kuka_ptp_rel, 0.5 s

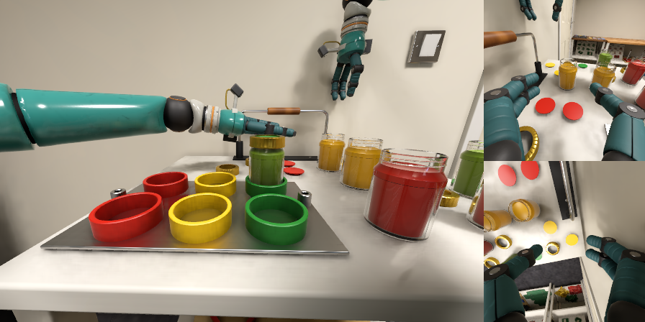R joints 141 86 -105 66 110 -98 37, 563 -471 1000, 1 0 -100, 87 -50 1, 65, tips 0 -42 142, 12 41 143, -12 41 142. L joints 95 24 -58 69 137 -40 15, 527 -241 901, -16 -97 -16, -99 16 -1, 78, tips 0 49 145, 12 -47 146, -12 -47 147. Torso joints 356. Base. Camera 180 -30 927, 92 -31 -25, -32 -95 0

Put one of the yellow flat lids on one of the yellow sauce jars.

R: PTP_REL {A1 0.03, A2 -0.20, A3 0.00, A4 -0.01, A5 -0.01, A6 -0.04, A7 0.18}
R: GRIP(65.1)
L: PTP_REL {A1 -0.12, A2 0.11, A3 0.13, A4 0.00, A5 0.09, A6 -0.15, A7 -0.13}
L: GRIP(78.3)
SET_base({forward -19.6, left -58.6, turn_left 0.33})
